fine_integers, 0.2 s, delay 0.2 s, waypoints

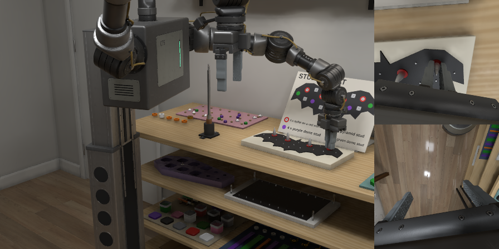R 477 -416 451, 0 0 -100, 0 100 0, 110. L 650 363 45, 0 1 -100, 77 -63 -1, 13. Base. Camera 804 -1465 679, -37 88 -29, 92 38 -2
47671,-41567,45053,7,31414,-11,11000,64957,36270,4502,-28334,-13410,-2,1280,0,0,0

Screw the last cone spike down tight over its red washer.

47692,-41618,45015,10,31415,-4,11000,65109,36180,4586,-31413,335,42,0,-2,0,-8
